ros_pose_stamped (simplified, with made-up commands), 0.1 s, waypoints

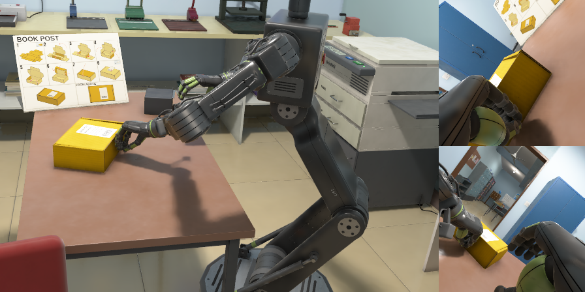R 357 -18 152, 52 38 -76, 62 45 64, 55, tips 15 12 124, 21 82 126, 4 82 125, -13 82 121, -28 84 109. L 512 175 30, 49 10 -87, -84 33 -44, 0, tips 15 -42 123, 21 -52 126, 5 -50 125, -12 -48 121, -27 -52 110. Base. Camera -146 1644 762, 21 -89 -40, -96 -26 8
right_pose: {position: {x: 0.3567, y: -0.0179, z: 0.1523}, orientation: {x: 0.425, y: 0.838, z: 0.306, w: 0.157}}
right_gripper: {position: 0.0547}
right_thumb: {thumb_x: 0.0146, thumb_y: 0.0120, thumb_z: 0.1242}
right_index: {index_x: 0.0211, index_y: 0.0818, index_z: 0.1256}
right_middle: {middle_x: 0.0042, middle_y: 0.0817, middle_z: 0.1254}
right_ring: {ring_x: -0.0127, ring_y: 0.0822, ring_z: 0.1214}
right_little: {little_x: -0.0276, little_y: 0.0845, little_z: 0.1093}
left_pose: {position: {x: 0.5124, y: 0.1754, z: 0.0299}, orientation: {x: -0.567, y: 0.782, z: -0.108, w: 0.236}}
left_gripper: {position: 0.0000}
left_thumb: {thumb_x: 0.0146, thumb_y: -0.0415, thumb_z: 0.1234}
left_index: {index_x: 0.0211, index_y: -0.0515, index_z: 0.1256}
left_middle: {middle_x: 0.0045, middle_y: -0.0496, middle_z: 0.1245}
left_ring: {ring_x: -0.0119, ring_y: -0.0483, ring_z: 0.1209}
left_little: {little_x: -0.0275, little_y: -0.0524, little_z: 0.1095}
base: {forward: 0.0000, left: 0.0000, turn_left: 0.000}

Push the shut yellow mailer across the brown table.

right_pose: {position: {x: 0.3564, y: -0.0179, z: 0.1527}, orientation: {x: 0.425, y: 0.837, z: 0.306, w: 0.157}}
right_thumb: {thumb_x: 0.0147, thumb_y: 0.0117, thumb_z: 0.1242}
right_index: {index_x: 0.0210, index_y: 0.0820, index_z: 0.1256}
right_middle: {middle_x: 0.0042, middle_y: 0.0821, middle_z: 0.1254}
right_ring: {ring_x: -0.0126, ring_y: 0.0824, ring_z: 0.1214}
right_little: {little_x: -0.0275, little_y: 0.0841, little_z: 0.1093}
left_pose: {position: {x: 0.5139, y: 0.1760, z: 0.0296}, orientation: {x: -0.566, y: 0.782, z: -0.109, w: 0.236}}
left_thumb: {thumb_x: 0.0154, thumb_y: -0.0443, thumb_z: 0.1232}
left_index: {index_x: 0.0207, index_y: -0.0492, index_z: 0.1248}
left_ring: {ring_x: -0.0124, ring_y: -0.0507, ring_z: 0.1219}
left_little: {little_x: -0.0276, little_y: -0.0524, little_z: 0.1095}
base: {forward: -0.0001, left: -0.0001, turn_left: 0.000}
